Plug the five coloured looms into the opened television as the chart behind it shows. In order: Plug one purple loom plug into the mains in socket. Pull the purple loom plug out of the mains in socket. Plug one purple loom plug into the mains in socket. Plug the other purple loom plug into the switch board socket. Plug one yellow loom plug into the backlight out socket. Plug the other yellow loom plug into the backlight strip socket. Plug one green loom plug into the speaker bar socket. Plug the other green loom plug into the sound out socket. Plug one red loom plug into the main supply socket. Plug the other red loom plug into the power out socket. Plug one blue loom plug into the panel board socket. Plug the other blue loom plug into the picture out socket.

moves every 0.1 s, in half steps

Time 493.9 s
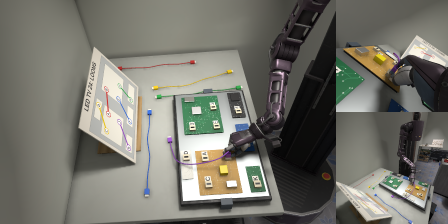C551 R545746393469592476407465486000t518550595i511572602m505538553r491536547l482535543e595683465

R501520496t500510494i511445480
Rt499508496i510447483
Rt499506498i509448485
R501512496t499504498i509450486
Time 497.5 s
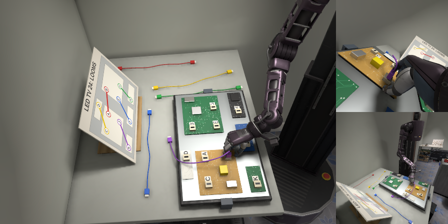C551 R542744393470592477407466487022t513515604i513561605m505537562r491534555l482533550e594683466

Rt503528492i504474491r500500497
Ri503475491m500500497l501500498
Rt502530491i502474491m500500497r500500498l501500498
Rt499503500i499502500m500500503r500500502l500500502
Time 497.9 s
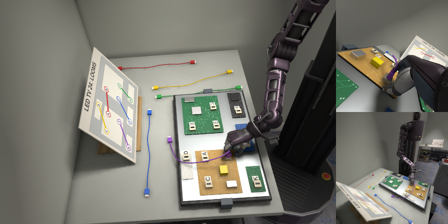C551 R542743393470593477407466487021t512515605i512559605m505537558r492533552l483533547e594683466

Ri500502501m500500502r500500502l500500501
R500500500t500504500i500502501
R498496499i500501500m500500502r500500502l500500501
R494484500t500505500i500499500
R492466500
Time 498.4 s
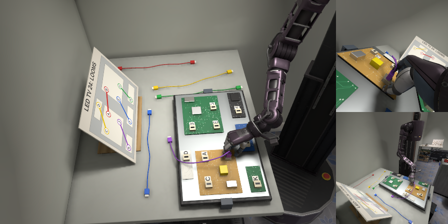C551 R542742393469592477407466486020t512517605i512562606m505536561r492533555l482533550e594683467

R491446502501498502500t500502500i500499500
R491424508501494504500t500499500e480492540
R485408516504490507500e467484553
R475402528508484509500e455476559
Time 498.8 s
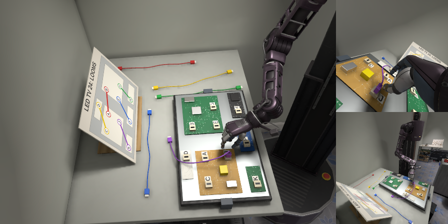C551 R539728395468592477409464483018t512518605i512562606m505536562r492533556l482533550e590681474

R457406531511482505500e437466556
R443414529518482497500e415454545
R429426520523482486500
R421440514526486475500
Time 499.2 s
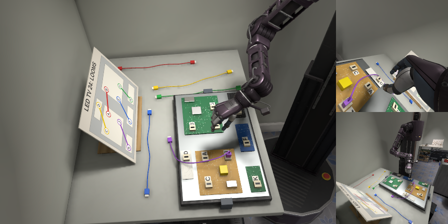C551 R528710401472595484411468467019t512518605i512562606m505536562r492533556l482533550e574672483

R412448509528492469500
R407454510533496468500
R406458515535502473500
R407462524537506482500e436446449
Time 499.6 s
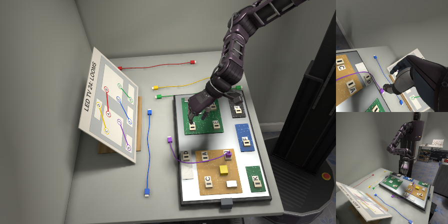C551 R507700405494599509408498461019t512518605i512562606m505536562r492533556l482533550e553657474

R412468530539510489500e437436452
R421476533541514496500e430412456
R428486537542516498500e433400453
R436498539540518498500e452418444
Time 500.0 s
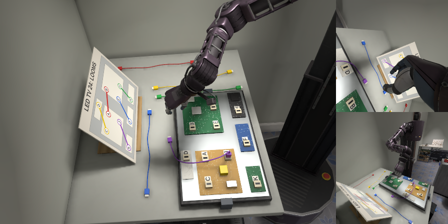C551 R492696412500594534405511469019t512518605i512562606m505536562r492533556l482533550e542643466

R446508534535516496500e475448438
R461520524526512495500e492480437
R477526514518508497500
R492526506
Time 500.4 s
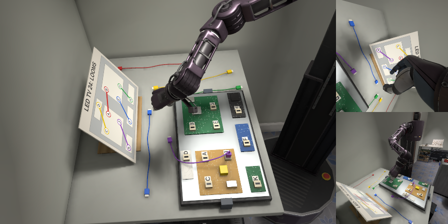C551 R483699418507585552404519482019t512518605i512562606m505536562r492533556l482533550e539637454

R501518502
R504508501
hold
hold
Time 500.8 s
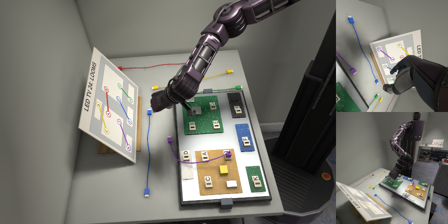C551 R483702419507585552404519482019t512518605i512562606m505536562r492533556l482533550e540639453

hold
R504498501502500501500
hold
R502504501500500500500e501506498
R502516499e500516500
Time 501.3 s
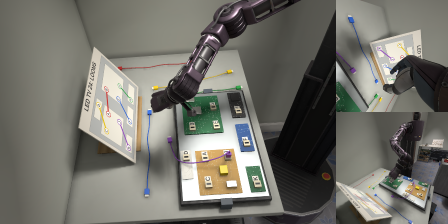C551 R483702419507585553403519482019t512518605i512562606m505536562r492533556l482533550e540639452

R504528499e500530500
R502538501e501540498
R502550501e502544494
R502550501e501546496
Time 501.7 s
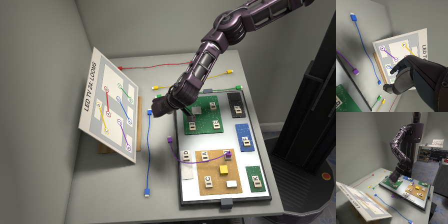C551 R483711419507585553404519482019t512518605i512562606m505536562r492533556l482533550e541646452

R504544501e500546500
R504540501e499544502
R504540501e500542500
R502538501e500540500
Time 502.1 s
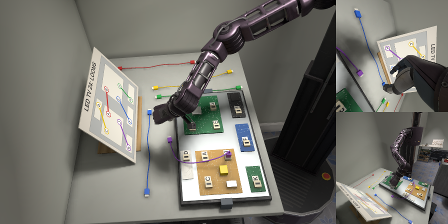C551 R483720419507585553404519482019t512518605i512562606m505536562r492533556l482533550e541656452

R502538501e501542498
R502538499e500540500
R504540499e500542500
R502538501e500542500
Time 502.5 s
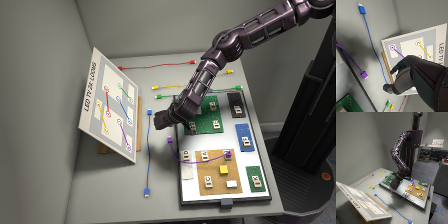C551 R483729418507585553404519482019t512518605i512562606m505536562r492533556l482533550e541664452

R504540501e500542500
R504540501e500542500
R502534501e498538501
R502538501e500542500
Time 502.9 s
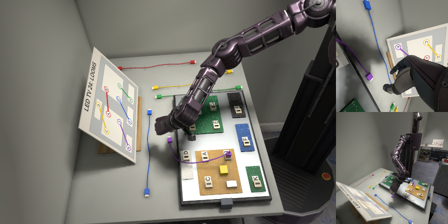C551 R483737419507585553404519482019t512518605i512562606m505536562r492533556l482533550e541673452

R502538499e500542500
R504538501e499542502
R502526501e496534505
R502514501e497522503
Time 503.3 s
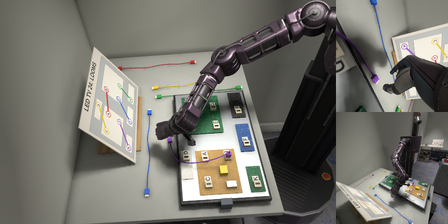C551 R483744419507585553404519482019t512518605i512562606m505536562r492533556l482533550e540681452

hold
hold
hold
hold
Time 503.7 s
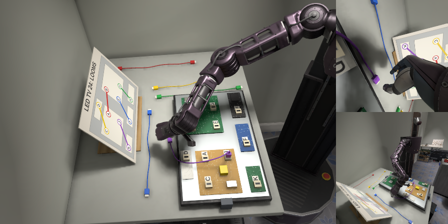C551 R483745419507585553404519482019t512518605i512562606m505536562r492533556l482533550e540682452

hold
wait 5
R504498501
hold
hold
